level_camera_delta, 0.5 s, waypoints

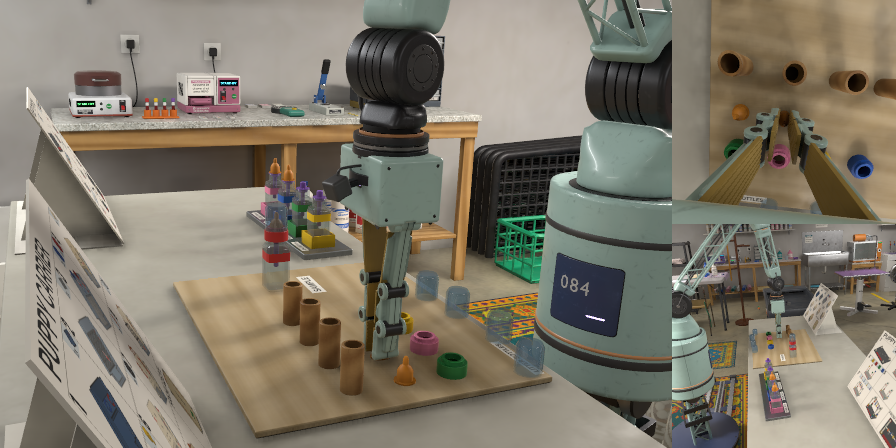R 68 380 853, 0 100 1, -39 -1 92, 15. Base. Camera 418, 1 26 96, 100 -3 0

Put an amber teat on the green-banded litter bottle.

R483455560500500500498 B500500500
